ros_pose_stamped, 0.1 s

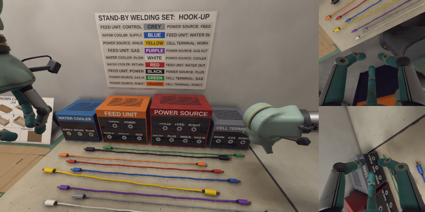R 521 -399 214, 51 -55 -66, -16 69 -70, 34, tips 0 -25 147, 21 12 147, -21 12 147. L 352 284 385, 0 0 -100, 0 -100 0, 34, tips 0 25 147, 22 -13 147, -22 -13 147. Base. Head 0 26. Camera 117 -1 555, 89 0 -45, 0 -100 0
right_pose: {position: {x: 0.5205, y: -0.3988, z: 0.2136}, orientation: {x: -0.176, y: 0.895, z: -0.350, w: 0.215}}
right_gripper: {position: 0.0337}
right_thumb: {thumb_x: 0.0000, thumb_y: -0.0251, thumb_z: 0.1466}
right_index: {index_x: 0.0214, index_y: 0.0124, index_z: 0.1468}
right_middle: {middle_x: -0.0214, middle_y: 0.0124, middle_z: 0.1469}
left_pose: {position: {x: 0.3516, y: 0.2844, z: 0.3855}, orientation: {x: 1.000, y: 0.000, z: -0.001, w: 0.000}}
left_gripper: {position: 0.0339}
left_thumb: {thumb_x: 0.0000, thumb_y: 0.0249, thumb_z: 0.1468}
left_index: {index_x: 0.0215, index_y: -0.0126, index_z: 0.1467}
left_middle: {middle_x: -0.0215, middle_y: -0.0126, middle_z: 0.1467}
base: {forward: 0.0000, left: 0.0000, turn_left: 0.000}
head: {pan: -0.001, tilt: 0.459}

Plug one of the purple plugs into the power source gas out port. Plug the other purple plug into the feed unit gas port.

right_pose: {position: {x: 0.5069, y: -0.3922, z: 0.2119}, orientation: {x: -0.271, y: 0.879, z: -0.368, w: 0.137}}
right_thumb: {thumb_x: 0.0000, thumb_y: -0.0246, thumb_z: 0.1468}
right_index: {index_x: 0.0217, index_y: 0.0120, index_z: 0.1472}
right_middle: {middle_x: -0.0217, middle_y: 0.0121, middle_z: 0.1472}
left_pose: {position: {x: 0.3514, y: 0.2848, z: 0.3856}, orientation: {x: 1.000, y: 0.000, z: -0.001, w: 0.001}}
left_gripper: {position: 0.0340}
left_thumb: {thumb_x: 0.0000, thumb_y: 0.0246, thumb_z: 0.1470}
left_index: {index_x: 0.0214, index_y: -0.0120, index_z: 0.1470}
left_middle: {middle_x: -0.0214, middle_y: -0.0121, middle_z: 0.1470}
